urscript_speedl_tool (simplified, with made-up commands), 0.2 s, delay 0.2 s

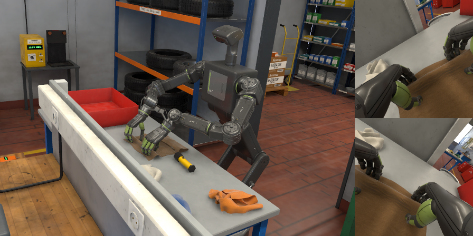R -161 804 1740, 8 98 -15, -82 -3 -58, 45, tips 15 18 124, 21 76 126, 5 79 125, -12 76 122, -28 78 109. L -75 804 1623, -11 98 14, 82 1 57, 45, tips 15 -18 124, 21 -75 125, 4 -81 124, -12 -76 122, -28 -78 109. Base. Camera 1670, 3 36 93, 100 -8 0

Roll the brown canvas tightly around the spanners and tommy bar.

right: speedl(in_tool([0.000, -0.009, 0.001, 0.00, 0.00, 0.00]), a=5)
right: rq_move(162)
right: set_thumb([0.001, 0.009, 0.001])
right: set_index([0.000, -0.005, 0.000])
right: set_middle([0.002, -0.012, 0.001])
right: set_ring([0.000, -0.006, 0.000])
right: set_little([0.000, -0.006, 0.000])
left: speedl(in_tool([0.002, 0.007, 0.002, 0.00, 0.00, 0.00]), a=5)
left: rq_move(159)
left: set_thumb([0.000, -0.005, 0.000])
left: set_index([0.000, 0.000, 0.000])
left: set_middle([-0.002, 0.005, -0.002])
left: set_ring([0.000, 0.005, 0.000])
left: set_little([-0.001, 0.006, 0.000])
set_base([0.000, 0.000, 0.00])
